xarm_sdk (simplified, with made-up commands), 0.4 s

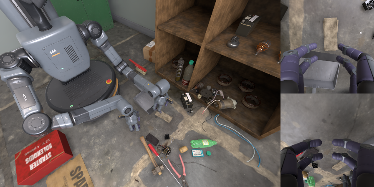R 554 121 85, 11 13 -98, -76 65 0, 26, tips 22 -23 156, 22 23 156, -22 23 156, -22 -23 156. L 588 362 95, 1 0 -100, 14 -99 0, 62, tips 22 40 176, 22 -40 176, -22 -40 176, -22 40 176. Camera 932 -77 1019, -49 36 -80, 67 73 -9
right.set_servo_cartesian([554.0, 121.4, 85.2, 179.7, 10.0, -130.8])
right.set_gripper_position(148)
right.move_thumb(22.1, -22.8, 156.0)
right.move_index(22.1, 22.8, 155.8)
right.move_middle(-22.1, 22.6, 155.8)
right.move_ring(-22.1, -22.7, 155.8)
left.set_servo_cartesian([588.2, 361.5, 95.0, -179.9, -0.4, 8.0])
left.set_gripper_position(346)
left.move_thumb(22.0, 40.5, 175.9)
left.move_index(22.1, -40.2, 176.1)
left.move_middle(-22.1, -40.4, 175.9)
left.move_ring(-22.1, 40.1, 176.2)

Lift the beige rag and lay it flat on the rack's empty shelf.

right.set_servo_cartesian([553.9, 121.1, 85.3, 179.7, 10.1, -130.8])
right.set_gripper_position(149)
right.move_thumb(22.1, -22.7, 155.9)
right.move_index(22.1, 22.2, 155.7)
right.move_middle(-22.1, 22.9, 155.9)
right.move_ring(-22.1, -22.2, 155.7)
left.set_servo_cartesian([593.5, 362.3, 88.7, -179.8, -0.1, 7.8])
left.set_gripper_position(262)
left.move_thumb(22.0, 29.5, 175.9)
left.move_index(22.1, -29.2, 176.1)
left.move_middle(-22.1, -29.4, 175.9)
left.move_ring(-22.1, 29.1, 176.1)
